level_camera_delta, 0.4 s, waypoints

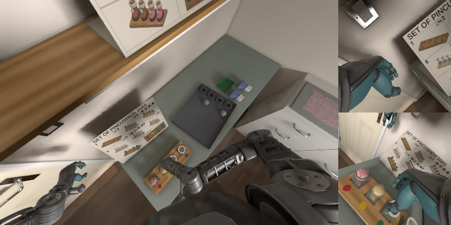R -2 734 -51, 0 100 0, -86 0 51, 49, tips 15 15 125, 24 79 125, 6 79 125, -10 40 66. L -449 663 -69, -2 100 0, 58 1 -82, 29, tips 15 -25 124, 24 -69 125, 6 -69 126, -10 -40 66. Base. Head -19 69. Camera 872, 0 93 36, 100 0 0

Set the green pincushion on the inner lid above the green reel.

R614499598500531500500t500500500i500499500m500500500r500500500 L500500500500500500501t500500500i500500501m500500500r500500500 B500500500 E500500
